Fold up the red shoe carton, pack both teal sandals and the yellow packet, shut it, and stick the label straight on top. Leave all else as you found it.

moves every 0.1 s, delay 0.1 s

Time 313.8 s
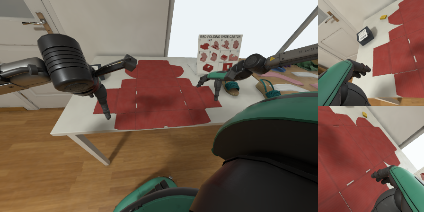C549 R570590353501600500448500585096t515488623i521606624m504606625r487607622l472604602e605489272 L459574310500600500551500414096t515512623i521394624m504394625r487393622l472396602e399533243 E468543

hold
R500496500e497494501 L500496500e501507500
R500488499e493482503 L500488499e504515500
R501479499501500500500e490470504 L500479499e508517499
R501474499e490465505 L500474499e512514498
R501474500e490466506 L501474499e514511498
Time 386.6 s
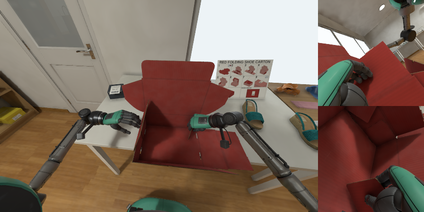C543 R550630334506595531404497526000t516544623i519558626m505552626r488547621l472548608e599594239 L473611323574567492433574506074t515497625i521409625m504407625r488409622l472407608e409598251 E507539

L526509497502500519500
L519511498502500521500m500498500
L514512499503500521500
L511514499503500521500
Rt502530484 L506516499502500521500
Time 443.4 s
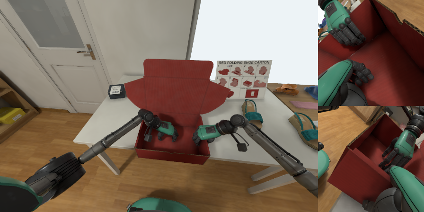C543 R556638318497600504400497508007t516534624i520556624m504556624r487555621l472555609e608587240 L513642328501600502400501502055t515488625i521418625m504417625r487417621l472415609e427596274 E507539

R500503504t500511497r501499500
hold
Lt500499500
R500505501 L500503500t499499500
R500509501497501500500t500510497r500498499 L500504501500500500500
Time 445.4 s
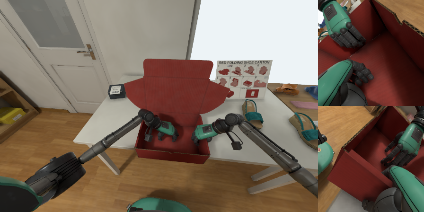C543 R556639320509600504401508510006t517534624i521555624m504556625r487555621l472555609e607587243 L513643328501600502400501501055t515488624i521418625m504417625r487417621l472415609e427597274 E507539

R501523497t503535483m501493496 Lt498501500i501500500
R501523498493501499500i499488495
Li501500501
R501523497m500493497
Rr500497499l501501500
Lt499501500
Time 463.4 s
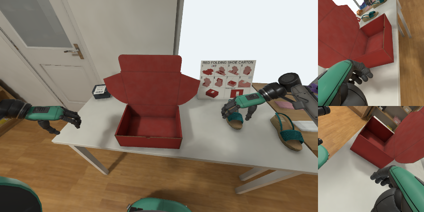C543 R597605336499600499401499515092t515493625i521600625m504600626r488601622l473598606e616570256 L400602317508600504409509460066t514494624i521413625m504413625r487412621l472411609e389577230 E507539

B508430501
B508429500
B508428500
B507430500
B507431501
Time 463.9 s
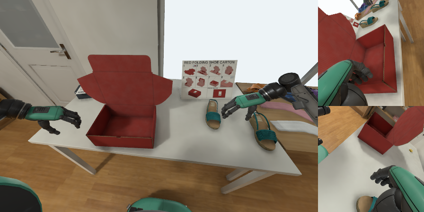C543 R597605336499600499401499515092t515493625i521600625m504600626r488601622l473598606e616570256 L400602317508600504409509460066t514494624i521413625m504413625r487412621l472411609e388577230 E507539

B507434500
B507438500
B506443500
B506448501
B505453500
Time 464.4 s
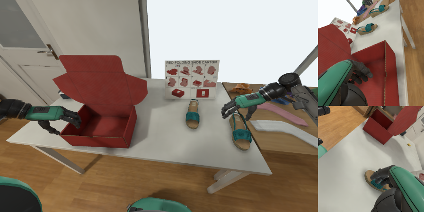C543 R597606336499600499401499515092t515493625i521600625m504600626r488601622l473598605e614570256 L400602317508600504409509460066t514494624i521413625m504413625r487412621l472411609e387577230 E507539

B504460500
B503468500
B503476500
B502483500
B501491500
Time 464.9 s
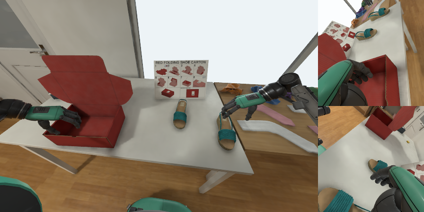C543 R597606336498600499401499515092t515493625i521600625m504600626r488601622l473599605e612570256 L400602317508600504409509460066t514494624i521413625m504413625r487412621l472411609e385577230 E507539

hold
hold
hold
hold
hold
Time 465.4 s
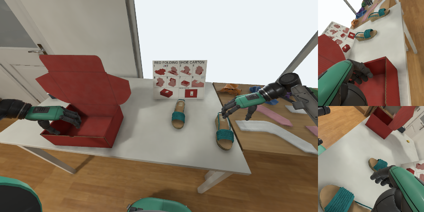C543 R597605336499600499401499515092t515493625i521600625m504600626r488601622l472599605e612570256 L400602317508600504409509460066t514494624i521413625m504413625r487412621l472411609e385577230 E507539

hold
hold
hold
R502514508500501500500
R505529517500502499500
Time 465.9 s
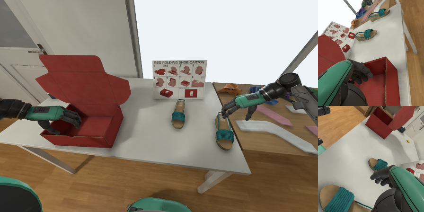C543 R597606336499600499401499515092t515493625i521600625m504600626r488601622l472599605e611570257 L400602317508600504409509460066t514494624i521413625m504413625r487412621l472411609e385577230 E507539

R506538521501502499500
R505536520501502499500
R503523513501501499500
hold
hold
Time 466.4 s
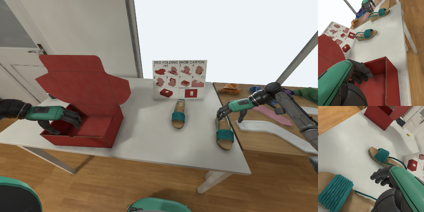C543 R599621344499600500402500518092t515493625i521600625m504600626r488601622l472599605e605571264 L400602317508600504409509460066t514494624i521413625m504413625r487412621l472411609e385577230 E507539

R500500499
hold
R500510500t500504500i500495500m500496500r500496500l500496502
R501526500500499500500
R500538499500498500500i500496500m500495500r500496500
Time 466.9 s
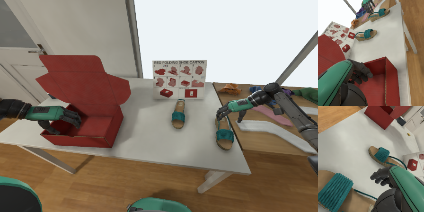C543 R599623345500600500402500518087t515495625i521597626m504598625r488599622l472597606e604572265 L400602317508600504409509460066t514494624i521413625m504413625r487412621l472411609e385577230 E507539

R500540500t500503500i500497500m500496500r500496500
R500535500t500502500i500499500m500499500
R500528500t500511501i500494501m500498500
R500518500t500501500i500501500m500500499
R500508500t500506501i500497500m500497500
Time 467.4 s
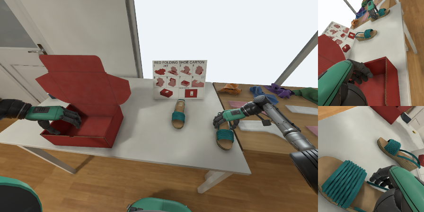C543 R600641344500600500401500517074t515503625i521592626m504594625r488594622l472595607e598574269 L400602317508600504409509460066t514494624i521413625m504413625r487412621l472411609e385577230 E507539

Rt500512500i500494500m500495500l500499500
Rt500510500i500494500m500496500
Rt500494499i500503500m500502500
Rt500489498l499502500
Rt500493499i500499499m500496500r500498500l500493502
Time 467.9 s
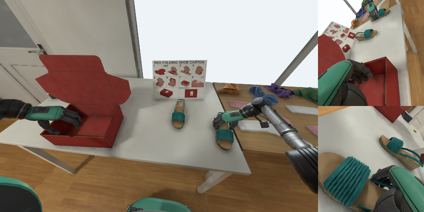C543 R600642344500600500401500516069t515506625i521590626m504591625r488594622l473594607e597574269 L400602317508600504409509460066t514494624i521413625m504413625r487412621l472411609e385577230 E507539

Rt500497499i500498499m500495500r500496500
Ri500497499m500495500l500494502
Ri500495500m500495500r500496500
Ri500494500m500495500r500496500
Ri500494500m500495500r500496500
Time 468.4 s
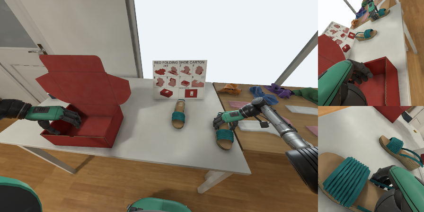C543 R600642344500600500401500516069t515501624i521586625m504585625r488589622l472589609e598574269 L400602317508600504409509460066t514494624i521413625m504413625r487412621l472411609e385577230 E507539

Ri500499500m500495500r499496500
Rm500495500r499496500
Rt500504501i500499500m499500500r500494500
Rt501519500i500491500m500497499r500492500l500499500
Rt502532498i500484499m500493499l500498500
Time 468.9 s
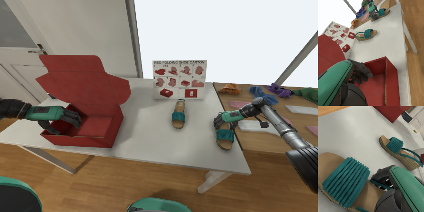C543 R600642344500600500401500516065t515503624i521583625m504582625r487582622l472588609e598574269 L400602317508600504409509460066t514494624i521413625m504413625r487412621l472411609e385577230 E507539

Rt502537494i500481498m500490498
Rt502534494i500481497r501494499l500498500
Rt502536492i500478496m500488497l500498500
hold
Rt502536493r500494499l500498500
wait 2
R500489500l500498500
R500471500
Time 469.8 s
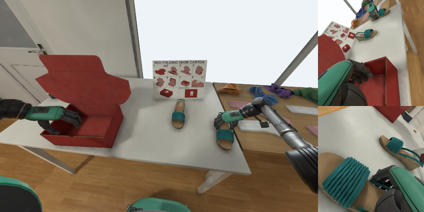C543 R600641344500600500401500516057t515509625i521581625m504580625r488579622l473582609e598574268 L400602317508600504409509460066t514494624i521413625m504413625r487412621l472411609e385577230 E507539

R500455500
R500450498500502500500l500498500
R500453496500506500500e520494483
R500459492500512501500
R500468489499517501500m501489498l500498500
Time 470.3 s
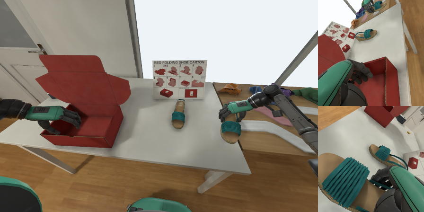C543 R600619343501600501403501525057t516509625i521581625m504580625r488579622l473580609e608572260 L400602317508600504409509460066t514494624i521413625m504413625r487412621l472411609e385577230 E507539

R500476487499519501500
R500481487500519500500
R500482487500520500500
R499482487500520501500
R499482487500520501500
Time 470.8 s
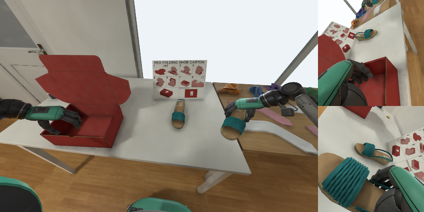C543 R599609337501600500417500556057t516508625i521581625m504580625r488579622l473579609e616573244 L400602317508600504409509460066t514494624i521413625m504413625r487412621l472411609e385577230 E507539

R500482487500519501500
R500482487500519500500
R500486490499514500500
R499492495499507500500
R500497499500502501500
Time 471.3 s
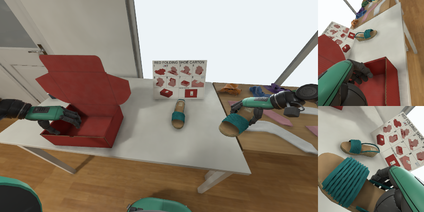C543 R599602331501600500435500576057t516508625i521581625m504580625r488579622l473579609e622569234 L400602317508600504409509460066t514494624i521413625m504413625r487412621l472411609e385577230 E507539

hold
hold
B500501501
Rt500537493m500489498l501498500 B503508506
R499499500 B508520516
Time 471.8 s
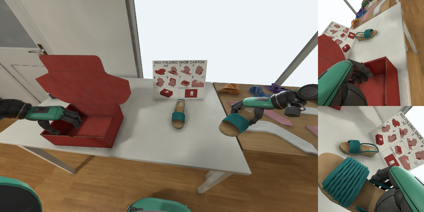C543 R599602332500600500435499576057t516508625i521581625m504580625r488579622l473579609e621569234 L400601317508600504409509460066t514494624i521413625m504413625r487412621l472411609e384577231 E507539

B513534526
B516545535
B519555542
B521560547
B521561547
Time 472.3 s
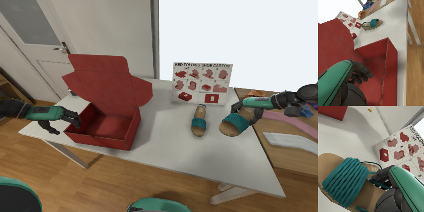C543 R599602331500600500435500576057t516508625i521581625m504580625r488579622l473579609e622569233 L400602317508600504409509460066t514494624i521413625m504413625r487412621l472411609e385577230 E507539

B520558545
B518552540
B515542533
B510530523
B506516513
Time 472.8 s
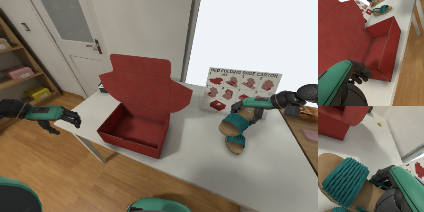C543 R599602331500600500435500576057t516508625i521581625m504580625r488579622l473579609e623569233 L401602317509600503409509460066t514494624i521413625m504413625r487412621l472411609e386577229 E507539

hold
hold
hold
hold
hold
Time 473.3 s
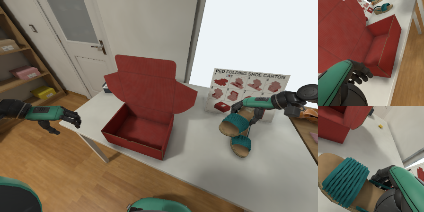C543 R599602331500600500435500576057t516508625i521581625m504580625r488579622l473579609e621569233 L400602317508600504409509460066t514494624i521413625m504413625r487412621l472411609e384577230 E507539

hold
hold
hold
R483498488500503500500
R464497476500507500500
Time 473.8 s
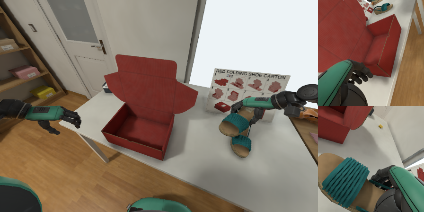C543 R597602330500600500436500577057t515508625i521581625m504580625r488579622l473579609e622568232 L400602317508600504409509460066t514494624i521413625m504413625r487412621l472411609e384577230 E507539

R451496470500509500500
R450495473500509500500
R449497480500510500500
R448499488499511501500t500537493m500489498l499498500
R446499498499512501500
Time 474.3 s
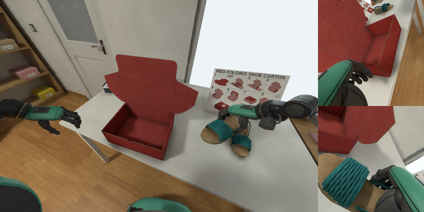C543 R572601319500600500450500586057t516508625i521581625m504580625r488579622l473579609e624567226 L400602317508600504409509460066t514494624i521413625m504413625r487412621l472411609e385577230 E507539

R445499506499512501500
R445499512500513501500
R446499515500513500500
R446499516500513500500
R446499516500513500500
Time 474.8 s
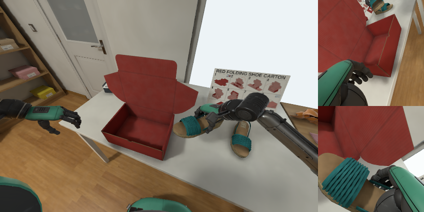C543 R544601324500600499471500596057t515508625i521581625m504580625r488579622l472578609e608583245 L400602317508600504409509460066t514494624i521413625m504413625r487412621l472411609e385577230 E507539

R446500516501513500500
R447500516501513500500
R447500516500513500500
R447499516500513500500
R447500516500513500500
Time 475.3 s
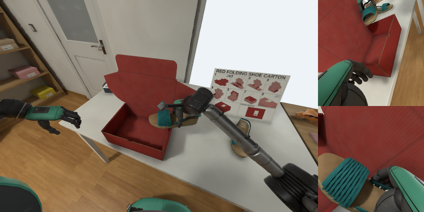C543 R518602333500600500494500600057t515508625i521581625m504580625r488579622l472578609e583589265 L400602317508600504409509460066t514494624i521413625m504413625r487412621l472411609e385577230 E507539

R447500515500513500500t499537492l501498500e453490531
R447500515500513500500e453485529
R448500516501514500500e449484523
R448500516501513500500e447481520
R451500515501512500500e454473520
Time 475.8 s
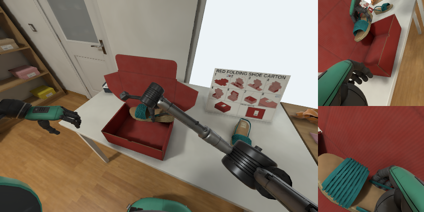C543 R493603340500600500516500599057t515508624i521580625m504579625r488579622l473578609e562585276 L400602317508600504409509460066t514494624i521413625m504413625r487412621l472411609e385577230 E507539

R469499509500508501500e473478514
R488499504
hold
hold
hold
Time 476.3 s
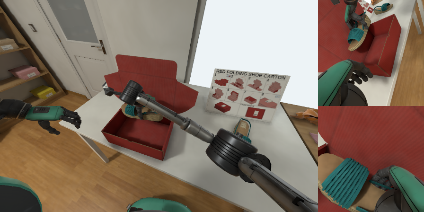C543 R483603344499600500525500597057t515508624i521580625m504579625r488579622l473578609e550577282 L400602317508600504409509460066t514494624i521413625m504413625r487412621l472411609e385577230 E507539

R500499499501500500500
R500502500
R501519505500499500500e507496503
R502538510500497500500e512492506
R503548512500497500500e513489508
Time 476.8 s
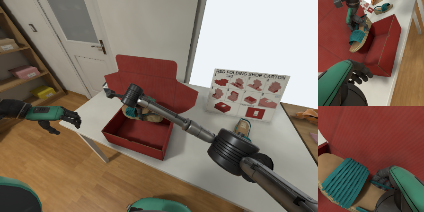C543 R483611346500600500523500597057t515508624i521580625m504579625r488579622l473578609e552576283 L400602317508600504409509460066t514494624i521413625m504413625r487412621l472411609e385577230 E507539

R502548510500497500500e508489507
R502543507e504490506
R502539505e499496502
R502535503e496504498
R500532501t501537493i500480497l499498500e494509495
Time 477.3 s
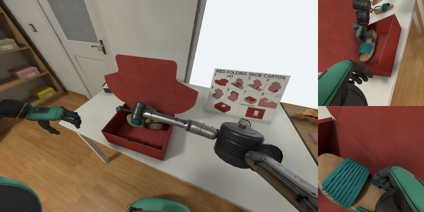C543 R484633349500600500520500598057t515508624i521580625m504579625r488579622l473578609e553573284 L400602317508600504409509460066t514494624i521413625m504413625r487412621l472411609e385577230 E507539

R500525500e494508495
R500517500e496506496
R500508500e498503498
Ri500480496l500497500
hold
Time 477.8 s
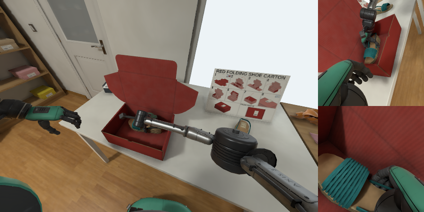C543 R484641349500600500520500598057t515508625i521580625m504579625r488579622l472578609e551576282 L400602317508600504409509460066t514494624i521413625m504413625r487412621l472411609e385577230 E507539

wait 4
R500498500
hold
hold
Rt500519498i500490499m500495499r500498500l500499500
Rt499500500i500499500m500499500r500500501l500501500
Rt500499500i500501500m500501500r500501500
R500498500t500499500i500502500m500502500r500502500l500502500
Rt500499500i500503500m500503500r500503499l500503500
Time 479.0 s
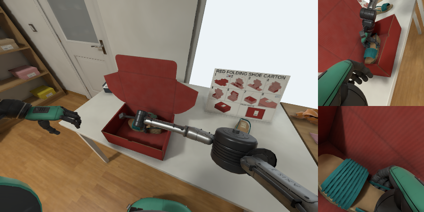C543 R484641349500600500520500598061t515505624i521582625m504580626r488580622l473579609e551576283 L400602317508600504409509460066t514494624i521413625m504413625r487412621l472411609e385577230 E507539

Rt500499500i500503500m500503500r500503500l500503500
Rt500494500i500508500m500511500r500510500l500511500
Rt500495500i500509500m500515499r500511500l500511499
Rt500498500m500515499
Rm500511499l500503499
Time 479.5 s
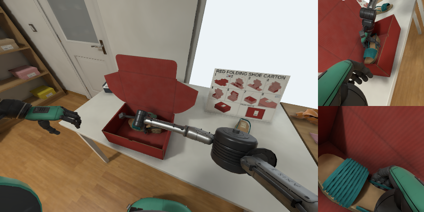C543 R484641349500600500520500598078t515499624i521592625m504593625r487592622l473591609e551576283 L400602317508600504409509460066t514494624i521413625m504413625r487412621l472411609e385577230 E507539

Rm500507499l500503499
R500499500m500504499l500504499
R500496500m500501499l500502499
R500491500m500499500
R500482500m500498500
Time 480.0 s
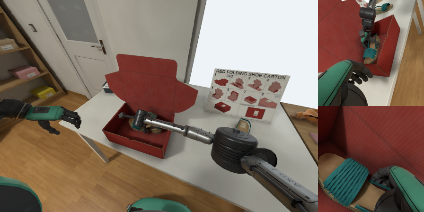C543 R484639349500600500520500598079t515501624i521592625m504597625r487593622l473592608e552575283 L400602317508600504409509460066t514494624i521413625m504413625r487412621l472411609e385577230 E507539

R500472500m500498500
R501464498m500497500l499502499e509484509
R502460495t500501500m500497501e512481511
R505458488m500497501e517479510
R508458478e522483507
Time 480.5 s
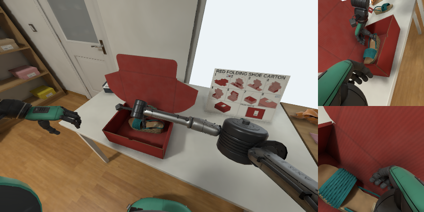C543 R484621347500600501521499598077t515501624i521592625m504593625r487593622l473591609e557568287 L400602317508600504409509460066t514494624i521413625m504413625r487412621l472411609e385577230 E507539

R512457471e524485505
R513458468e523488503
R511466474
R506482486
hold
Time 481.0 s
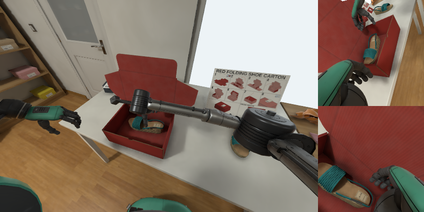C543 R489604335499600501521499598076t515501624i521592625m504592626r487593622l473591609e567563288 L400602317508600504409509460066t514494624i521413625m504413625r487412621l472411609e385577230 E507539

hold
hold
hold
hold
R522499495499493500500t500494500i500506500m500506500r500506500l499506497
R545498491499486500500t500492500i500508500m500508500r500508500l500507497
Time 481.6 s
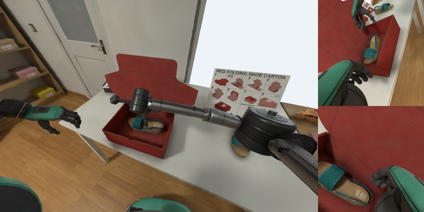C543 R490604335500600500520500598076t515501624i521593625m504593626r487593622l473591609e570563288 L400602317508600504409509460066t514494624i521413625m504413625r487412621l472411609e385577230 E507539

R560497489499483500500e570495478
R560497488499482499500l499506497e568491472
R559497488499482499500l498506497e564489465
R558498488498482499500e560488459
R557498488498483499500l499505498e555486454
